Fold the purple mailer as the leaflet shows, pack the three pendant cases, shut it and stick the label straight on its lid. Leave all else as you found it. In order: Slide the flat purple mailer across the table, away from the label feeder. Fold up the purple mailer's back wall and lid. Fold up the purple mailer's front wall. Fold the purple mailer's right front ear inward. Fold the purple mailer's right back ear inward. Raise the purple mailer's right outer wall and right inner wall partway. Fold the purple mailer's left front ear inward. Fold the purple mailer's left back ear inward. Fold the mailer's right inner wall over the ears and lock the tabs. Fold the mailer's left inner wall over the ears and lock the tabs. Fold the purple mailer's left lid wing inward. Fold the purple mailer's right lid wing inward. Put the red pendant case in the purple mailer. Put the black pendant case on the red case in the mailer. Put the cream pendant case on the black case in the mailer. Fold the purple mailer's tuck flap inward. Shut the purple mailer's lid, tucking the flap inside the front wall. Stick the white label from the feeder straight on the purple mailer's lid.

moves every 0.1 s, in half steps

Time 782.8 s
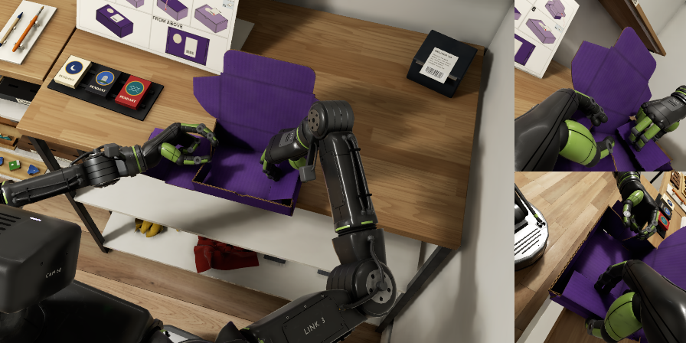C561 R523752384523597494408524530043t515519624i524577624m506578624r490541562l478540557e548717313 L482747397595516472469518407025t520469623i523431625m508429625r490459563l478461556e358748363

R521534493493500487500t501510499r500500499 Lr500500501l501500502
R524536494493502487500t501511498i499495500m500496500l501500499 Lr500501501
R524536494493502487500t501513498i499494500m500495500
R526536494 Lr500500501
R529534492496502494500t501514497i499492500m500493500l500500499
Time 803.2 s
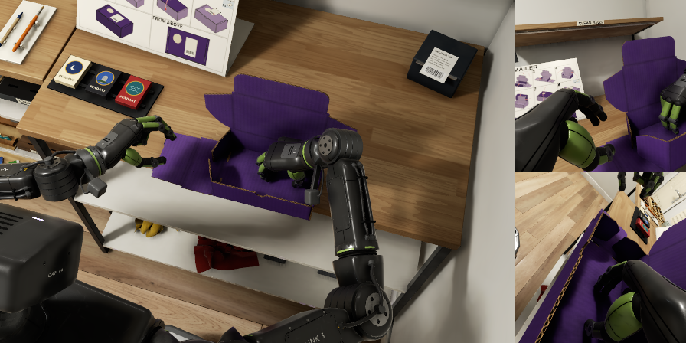C561 R519762388503600509407500536045t515516624i524575625m506577625r490540566l479540559e547727306 L459738394569570521468555422036t515479624i524428625m507428625r490460566l479461560e342732368

Ri500503501 L487510487524492524500
L487510487526492524500
Rt500501500 L487510487527492522500
Ri500504501 L487510489525492522500t500502500i500498500m500498500
Rt501502500 L489516489525490522500
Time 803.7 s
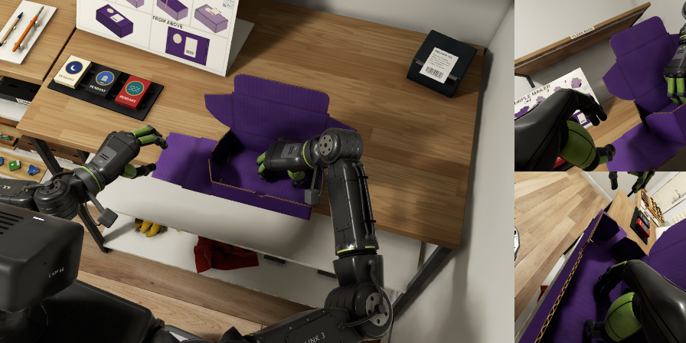C561 R519762388503600509407499536045t515516624i524575625m506577625r490540566l479540559e547727307 L454741391550575544461565434038t515479624i524427625m507427625r490460566l479461560e345735368

Ri500505501 L489528489525490518500t500504500i500496500m500496500e511522489
L493554491526490508500e500530472
L494582496526490500500e493542453
Ri500505501 L498588500527490492500e498548448
L500576502525490488500t500501500e507542454
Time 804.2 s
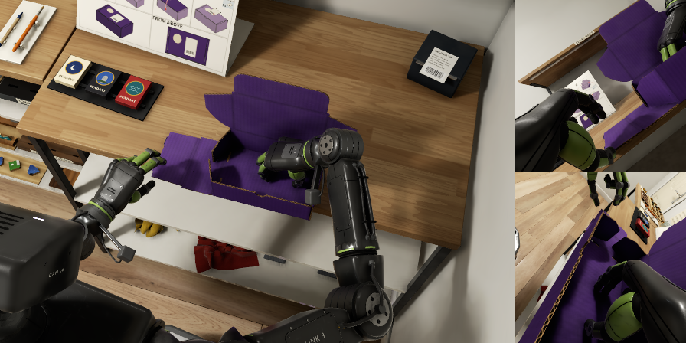C561 R519762388503600509407499536044t515517624i524576625m506577625r490540566l479540559e547727306 L452758390543562566466578448044t515483624i524423625m507423625r490460566l479461560e346745359

L502544502517494491500
Ri500506501
hold
hold
Ri500506502 L517464493487504507500
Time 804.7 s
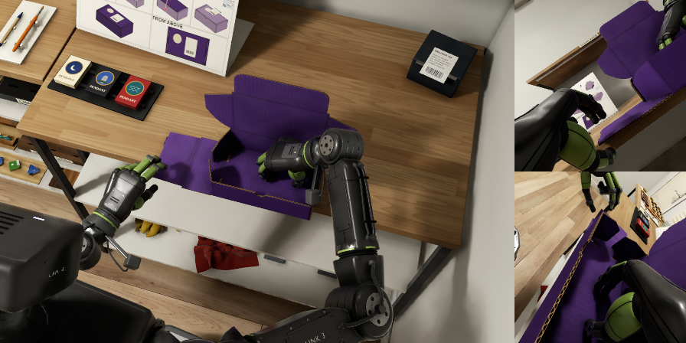C561 R519762388503600509407499536044t515517624i524576625m506577625r490540566l479540559e547727306 L453761390543559569469581450045t515483624i524423625m507423625r490460566l479461560e347748355

L531430484475508512500t500497500i500503500m500503500
L529412488471510510500t500495500i500501500m500502500l500500499e535480551
R502526498i500508501 L520416501472510506500t500497500i500503500m500503500l501500500
L519450515470508500500t500496500l500500499
L522488524466508494500t501500500l500500501
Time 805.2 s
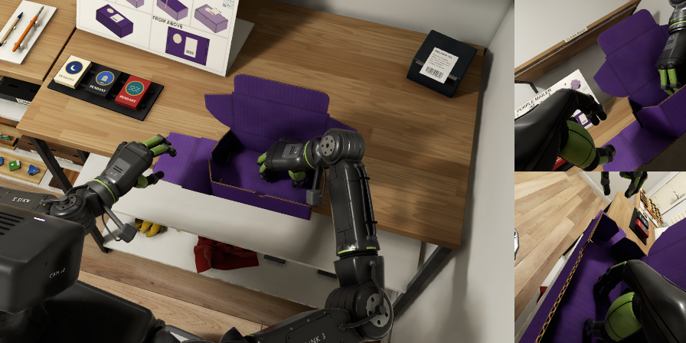C561 R519762388502600509407498536043t515517624i524576626m506577625r490540566l479540559e547727306 L460744389545576546460564434037t515479624i524427625m507427625r490460566l479461559e354743367

L526512528467508490500t500496499m500502499l500500499
Ri500508500 L528520530467506490500t500501500m499500500l500500501
L530522530465506490500
Ri500509500 L530522530465506488500m500499501
Ri500508501 L528524530467506488500
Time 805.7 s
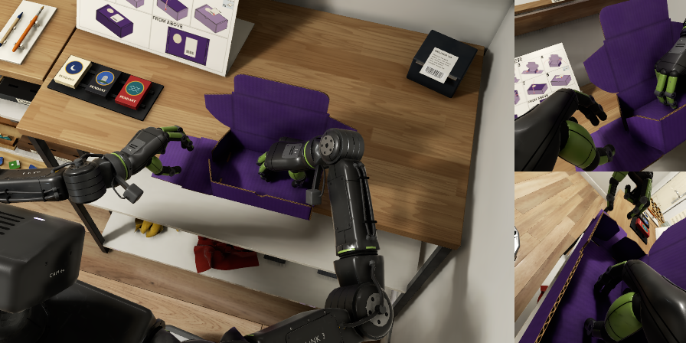C561 R520762388503600509407499536043t515518624i524577625m506577625r490540566l479540559e547727306 L468749395556581517461544419038t515479624i524427625m506427625r490460566l479461560e356740370

Ri500508501 L530524528467506488500
Rt501499500 L541524523473506490500e525496514
Rt501499500 L553522516480504493500e541504513
Rt501499501 L560516502e556514508
Ri500509501 L563510490e562518502
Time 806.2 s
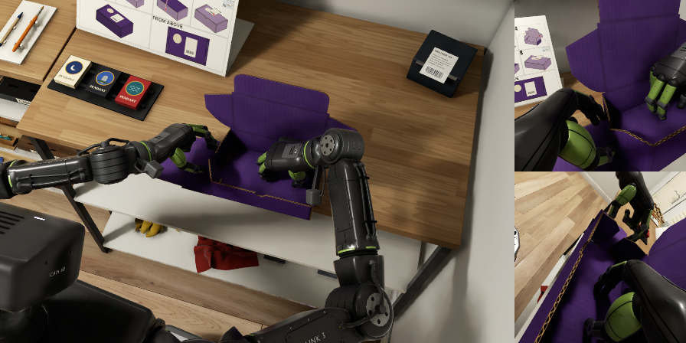C561 R520762388502600509407499536043t515518624i524576625m506577625r490540566l479540559e547727306 L481754398562579500460531414038t515479624i524427625m506426625r490460566l479461560e364741373

L561504484
Rt501498501 L553502486i500500501
L533500490
Rt500497500 L506500500
Ri500509501 L475498510498500500500
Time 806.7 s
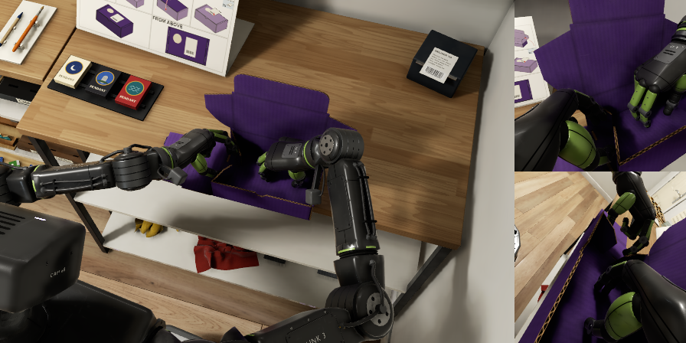C561 R520762388503600509407500536043t515518625i524577625m506577625r490540566l479540559e547727307 L490755395561579500460531414038t515479624i523427626m506426625r490460566l479461560e375744373

Rt500496500 L447496516
L427492517500500500500
L423486511504500500500e422474499
Rt500496501i500509502 L436480500512498505500
L451478487520496507500
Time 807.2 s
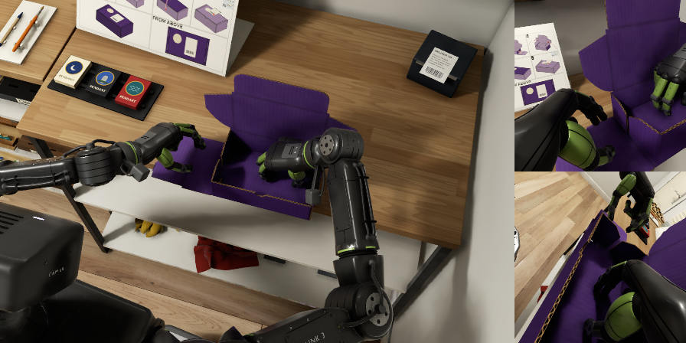C561 R519762388502600509407499536044t515517625i524575626m506577625r490540566l479540559e547727306 L472751397560580506461535415038t515479624i523427626m506426625r490460566l479461560e358739372

L465480480527494510500
Ri500511501 L472480476531494512500
L474480476531494512500
Rt500496500i500512500 L474482476531494512500
L476482476531494510500
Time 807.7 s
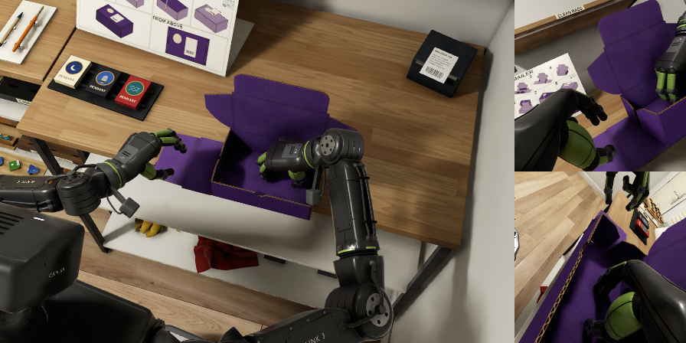C561 R519762388502600509407499536043t515518625i523576626m506577625r490540566l479540559e547727306 L463746391550580533461555426038t515479624i523427626m506426625r490460566l479461560e355741369

L475482478533494510500
Rt501495500 L475492478531494510500e495508490
Ri500512500 L479506481530494508500t500504500i500496500m500497500
L487542489528492502500
L492574495528490496500
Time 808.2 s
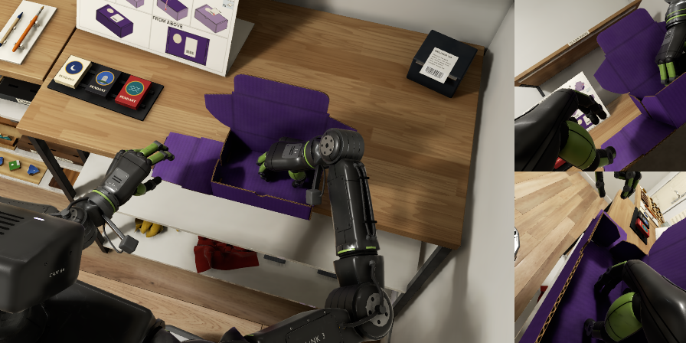C561 R520762388502600509407499536045t515517624i523578625m506577625r490540566l479540559e547727306 L457749387543570558462572442044t515483624i524424626m506424625r490460566l479461560e353745363

L496586500527490492500e491536449
Ri501510501 L500576502525490490500e503530462
Rt500498500i501506500 L502544502517494493500
Rt500505500i500498500m500498500r500500499l500500499
Rt500511499i500494500m500496499r500500497l500500497
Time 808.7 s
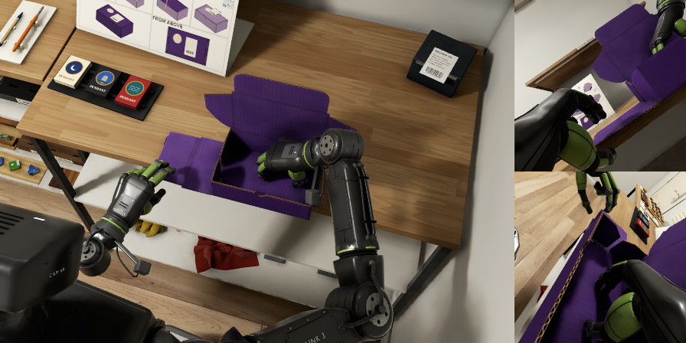C561 R519762388503600509407499536047t515516624i524581625m506576625r490540566l479540559e547727306 L457762388542557570470582451045t515483624i524423626m506424625r490460566l479461560e352752355

Rt501515498i499491500m500494499
Rr500500497 L502500504
Rt501507499m500499500r500500497l501501498 L507500519
Rt500498501i500495500m500502500l501501498 L514500533500500498500
Rt499488502i501499501m500506501r500500502l500500502 L517500539
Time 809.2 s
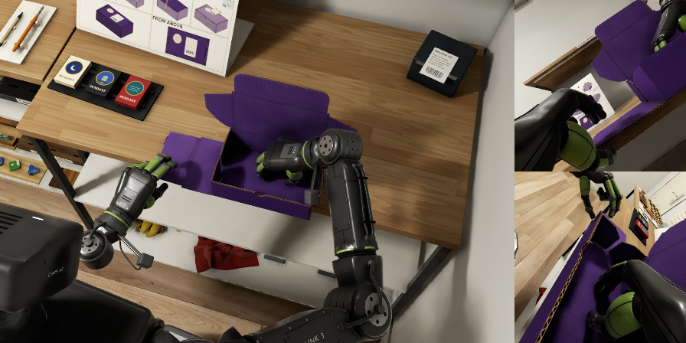C561 R518763389501600509407498536031t516529623i523577625m506572624r490540562l479541555e547727306 L459762392543557570470582451045t515483624i524423626m506424625r490460566l479461560e353751356

Rt499486502r500501503l500499502 L515498537498500500500
Rt498484502r500501503 L508496523496500502500
Rt499485501r500500502l500500502
Rt499485501l500500502 L502498500
R502500500500500500500t499486501
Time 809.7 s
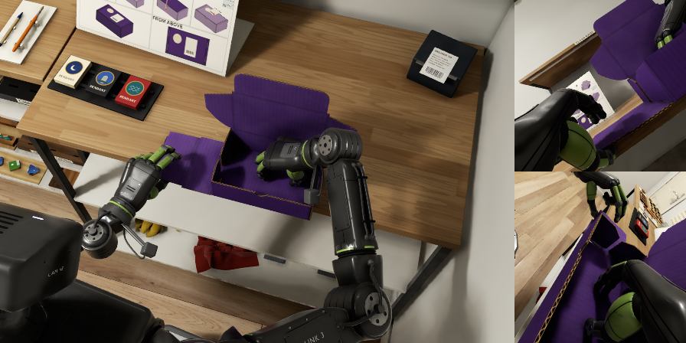C561 R519762389502600509407498536045t514516624i524577625m506577625r490540566l478540559e547727307 L460761396543558569470581450045t515483624i524423626m506424625r490460566l479461560e354751358

hold
Ri500499500
Rt500501500
Rt500502500
Rt500503500 Lt500498500i500502500m500501500
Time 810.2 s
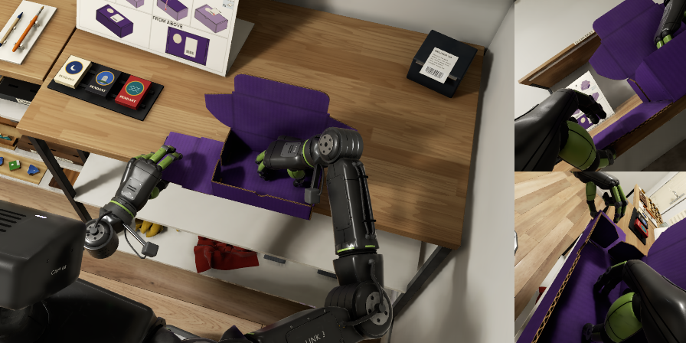C561 R519762389502600509407498536050t515511624i524576626m506577625r490540566l478540559e547727307 L460761396543559569470581450045t515483624i524423626m506424625r490460566l479461560e354751358

R502510494t500504500i500501499 L500480502494504506500
R507522490498500498500t500505500 L500454504485510511500
R507526490t501505500 L504438504479514517500
R505526492t502505500 L512436505475514518500e510450559
R504526494496498500500i500498501 L520438503475516520500
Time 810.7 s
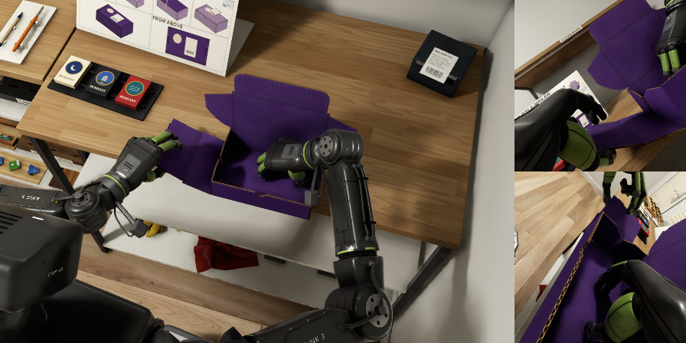C561 R519763389503599510407499536048t513514624i523579624m506577625r490540566l478540559e547727306 L462749397540574553455567441043t515483624i523425626m506424625r490460566l479461560e354743367

R502526494t503505500 L528442500475522520500t500498500
Ri500497501 L534450494479526519500
Rt503506501i500497501 L537458491483528517500t500499500i500503500m500503500
Rt504506501 L537466491485530515500t500495499i500504499m500503499l500500499
Rt504507500i500496500 L539470491487532515500t501487498i500508498m500506498r500500498l500500497
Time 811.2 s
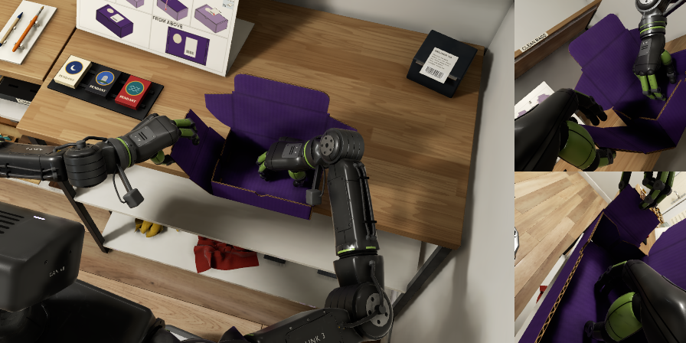C561 R520762389502600509407499535048t513515625i523579626m506577625r490540566l478540559e547727306 L470738394537588530430548446039t515481624i523428625m506427625r490460566l478461560e361728381

Rt504507500i501496500 L543474489487534515500t502478495i499510497m500509497r500500497l501500497
L545478485489534515500t502482496i499508498
Rt505508499i501495500 L547484483491532515500t500506502i500495502m500497502r500500502l500500502
L549488483491532515500t499515504r500500502l500500502
L551492484493532516500t499517503
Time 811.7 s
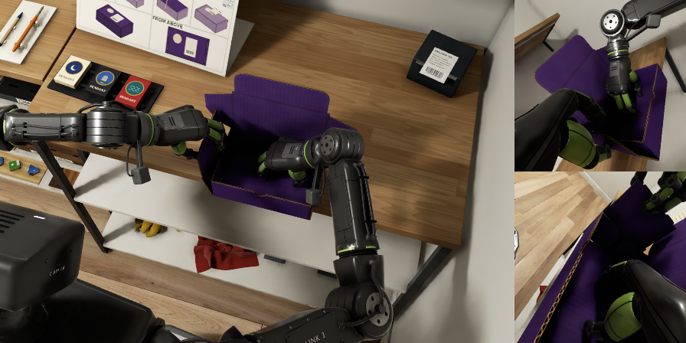C561 R520762389502600510407499535046t515516624i524578625m506577625r490540566l478540559e547727306 L483733389529595511411531468034t514478625i523429626m506429625r490460565l479461559e371716389

Rt504508499i500494500 L551496482493532518500t500510501r500500501
Rt504507500 L549502481495532518500
Rt503506500 L549504481497532518500t502502501
Ri500494500 L535504486497524512500t502499500e544476505
Rt502504500 L515500493t503497500e518490501
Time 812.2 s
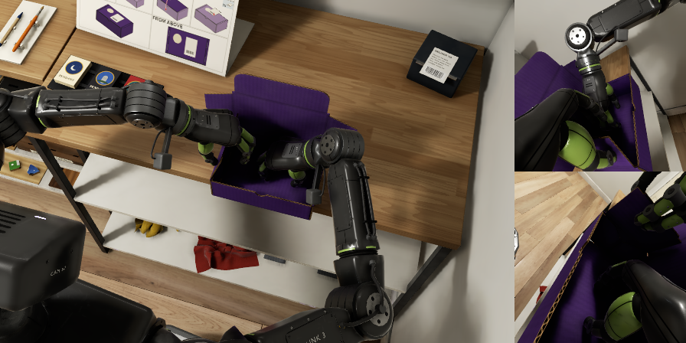C561 R520762389502600509407499536043t517519624i524578626m506577625r490540566l478540559e547727306 L494734385517599502402517492043t514486625i523428626m506428625r490460566l479461559e387708392

Rt501503500i500493500 L488496503500492496500t503494500e484506499
L467492512503478488500t503493499e454512499
L457490517503472484500t502492499e438512498
Rt500502500 L455490515503470484500t501494499e442518494
L455492515503472484500t501495499
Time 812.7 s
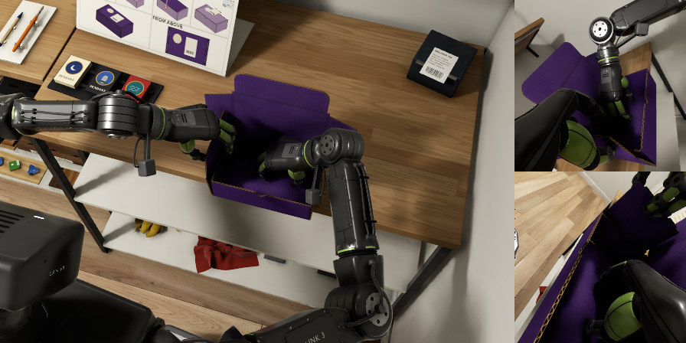C561 R519762389502600509407498536044t516518624i524577626m506577625r490540566l478540559e547727306 L484732388528596509408529472035t516478624i523428626m506428625r490460566l479461559e376711391

Ri500493499 L453494517505472484500
Rt500502500 L453494517505474488500
L457492515505478490500t500501500i500498500m500498500
Rt499502500 L467486514502496498500t499504500i500496500m500496500
Rt499501501 L477478514497516510500t499505501m500497500
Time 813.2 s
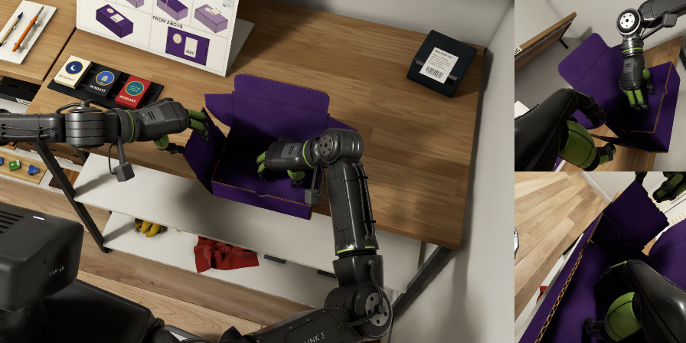C561 R519762389502600509407499536043t516518624i524576625m506577625r490540566l478540559e547727306 L473729393533593516416537461038t516479624i523426626m506426626r490460566l479461559e363714387

L483474515495526516500
Ri500495500 L485474513493528516500
L491480509495520510500
Ri500496500 L498490504498510504500
Rt499500500i500497500
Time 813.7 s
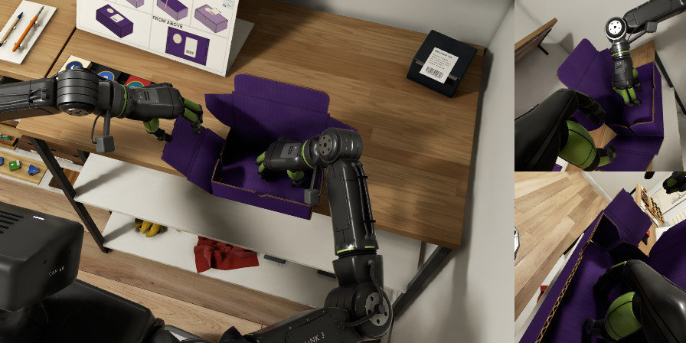C561 R519762389503600509407499536042t515518625i524575625m506577625r490540566l478540559e547727306 L470724395526596507407527475042t516482625i523424626m506425626r490460566l479461559e360705389

hold
Rt499499500
Ri500498500
Rt499499500
Ri500499500 L504500498
hold
Rt499498500i501499500
Ri501500500
hold
L498500502500502504500
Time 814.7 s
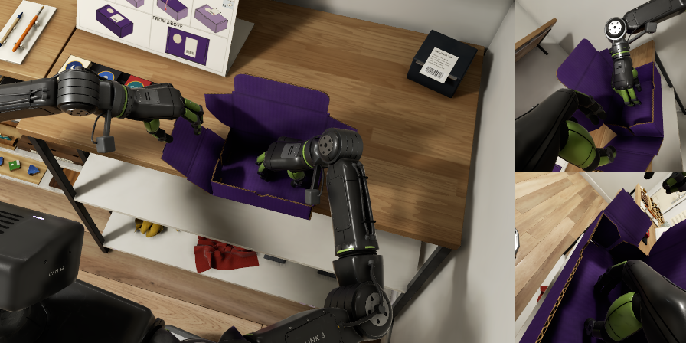C561 R519762389503600509407499536043t515518624i524575625m506577625r490540566l478540559e547727306 L470724394526596507407527475042t516482625i523424626m506425626r490460566l479461559e361705389

Ri501500501 L485504511501512512500
Ri501501501 L475506520501524520500
Rt499497501 L470506524500528522500e500472504
L470506524500528524500
L470508522500528524500
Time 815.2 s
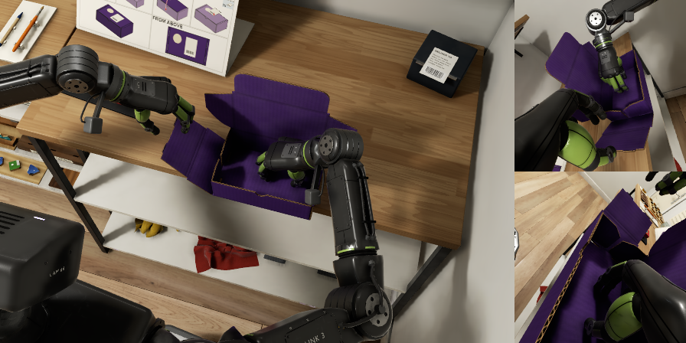C561 R519762389502600509407499536043t515518624i524575625m506577625r490540566l478540559e547727306 L462726399511599504401511494042t516482625i523424626m506425626r490460566l479461559e360700390

Rt498496501i501502501 L470506522498528524500
L470506522498528522500
Rt498495500 L471508520500528522500
Rt498495500i501503501 L464512522501524520500
L458522521501520516500
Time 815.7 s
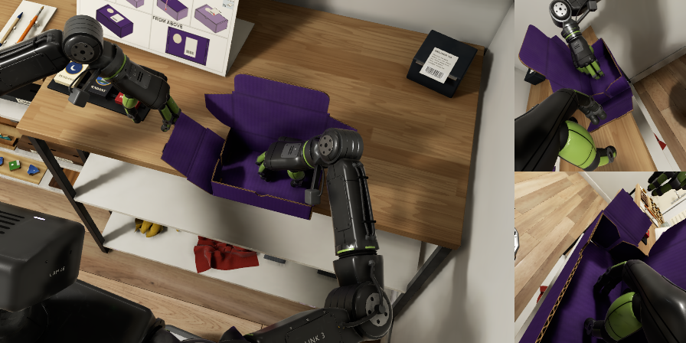C561 R519762389502600509407499536043t515518624i524575625m506577625r490540566l478540559e547727306 L452728405491600503402491520042t516482625i523424626m506425626r490460566l479461559e364698391

Rt498495500 L451544519500510506500
L453566515498502496500
Rt498494500i501504500 L471584508497500488500
L498580500495500482500e471542482
Rt498494501i501505501 L529540492494500476500
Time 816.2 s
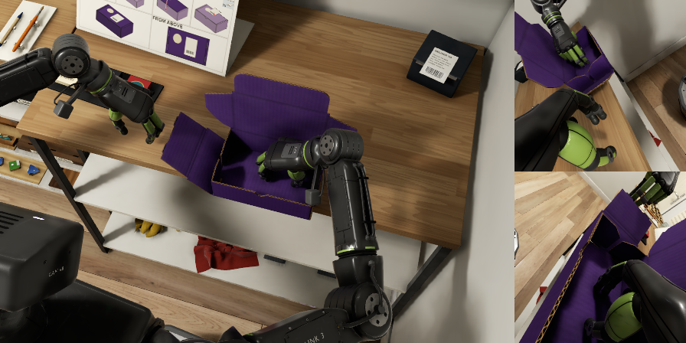C561 R519763389502600509407499536043t515517624i524575625m506577625r490540566l478540559e547727306 L444746408497600501403497525042t516482625i523424626m506425626r490460566l479461559e355707387

Ri501505501 L549496487492500469500t499502500i500498500m500498500
Ri501506501 L553478484492500467500
L551476486492500465500
L549480485491500463500m500498500
Rt498492501i501506501 L547482485491500463500t500503500i500498500m500497500
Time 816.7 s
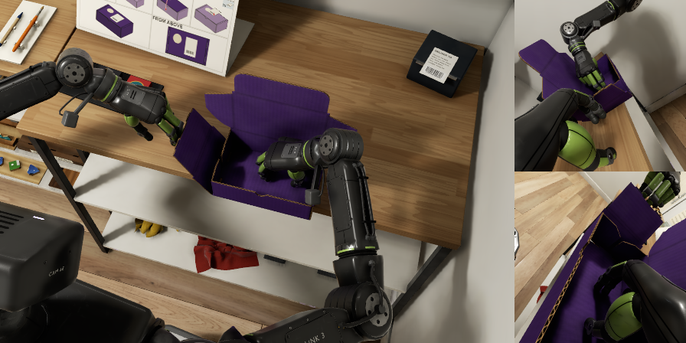C561 R519762388502600509407499536043t515518624i524576625m506577625r490540566l478540559e547727306 L458742404528596493407529524046t515483625i523423626m506423626r490460566l479461559e355715385

L547486487490500465500
Rt497492501 L549488487490500465500
Ri501507501 L551490486490498465500m500498500
Rt497491500 L549492485491498463500t500502500i500497500m500496500
L543494487491500463500
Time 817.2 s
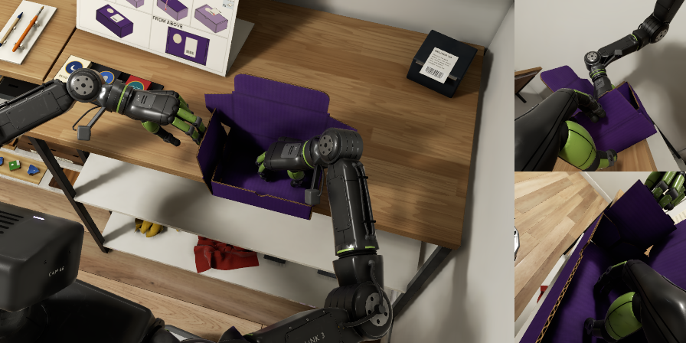C561 R519762388503600509407499536043t515518625i523576625m506577625r490540566l478540559e547727306 L472739399558580486422560519051t515486625i523420626m507420625r490460566l479461559e360727381

Ri501508501 L541498489492500467500t500503499i500497499m500494499e528550478
Rt498492500 L545504489495500480500e533534486
Rt499493500 L551510486t500504500i500496500m500496500e538518499
L551516484501500508500e537494513
Rt500496500 L547520485505500520500i501496500m500500501e534470526
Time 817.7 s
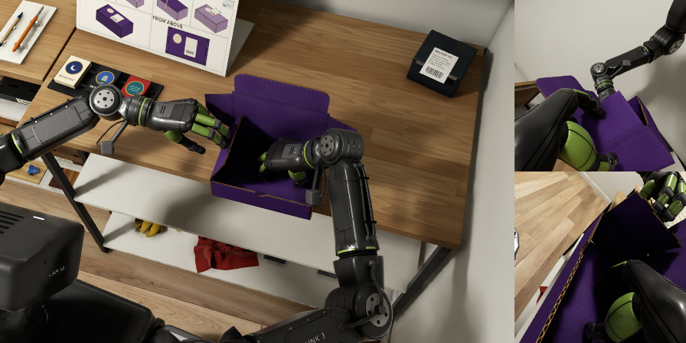C561 R519762388502600509407498535048t513513624i523576625m506577625r490540566l478540559e547727306 L485740396569571483431571517061t514491624i523417625m507414625r490460566l479461559e369734379

L537518489508500531500m500501500e530452534
Rt501498500i502508500 L529516492510500535500i501496500e530444536
Rt501500501 L523514494509500537500i500499500m500501500
Rt501501501 L516516495509500537500t501499500i500501500
Rt501501501i501507501 L512514497509500537500t501491500i499506500m500504500r500500499l500500499
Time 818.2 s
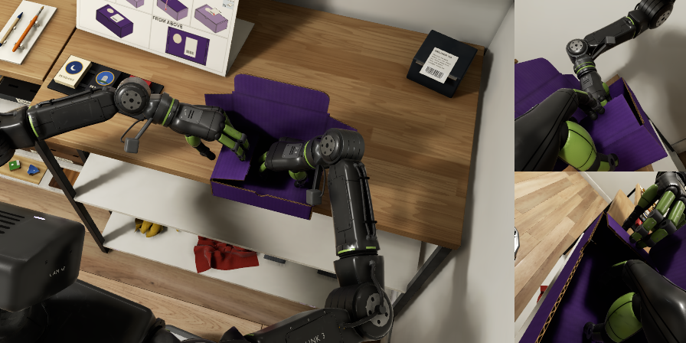C561 R520762388503600509407499536049t514513624i524578625m506577625r490540566l478540559e547727306 L491745394543590489413544522062t515492625i524414625m506416625r490460566l479461559e377720388

Rt501502501 L510514499509500537500t501482498i499510500m500508499r500500497l500500497
L510514499509500537500t502471495i499515499m500514498
Rt502502500i501506501 L508514499509500537500t502475494i499514498m499515497r500500497l501499497
Rt502503500i501505501 L508514497508500535500t501484497i500509499m500510499r500500497l501499498
L512516495508502535500t500490498i500503500m500504500
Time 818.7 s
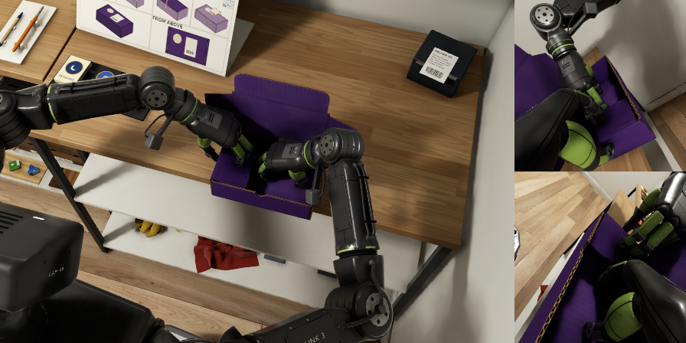C561 R520762388503600509406499535049t514513625i524577625m506577625r490540566l478540559e547727306 L491749394510599497403510524032t516476623i523430624m506429623r491460562l479460555e389708391

Rt503505500 L512520495510502535500t500496500i500499501m500499501r499500500l501500500e560464498
L510522495508500533500t499501501i500496501m500497502r500500502l500500502e556464496
Rt503506499i501505501 L506518496506500526500t499503501i501496501m500496503r500500502l500500503e547478493
Rt503506499 L500514498504502522500t500498500i501500500m500498501r500500504l500501504e537488493
Rt503506499 L498512500505502520500t500491499i500504500m500502500r500500501l500501502
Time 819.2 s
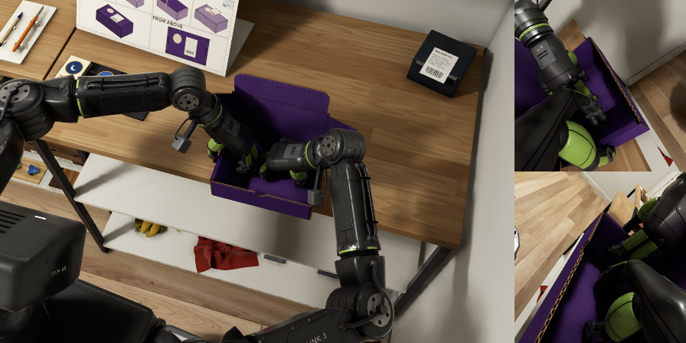C561 R520762388502600509406498535048t514515624i524579626m506577625r490540566l478540559e547727306 L492753394482598505405482524039t515480624i524428625m506427625r490460564l479460558e403700391

Rt503506500i500503501 L496510500503500518500r500499499l500500499
Rt503507500i500502501 L496506500503500512500m500503500
L494506500501500508500t501492498i500504499m500504499
Ri500501501 L494504502502500506500t501491498i500505499m500505499r500500499l500500499
Lt501491498i500505499m500505499
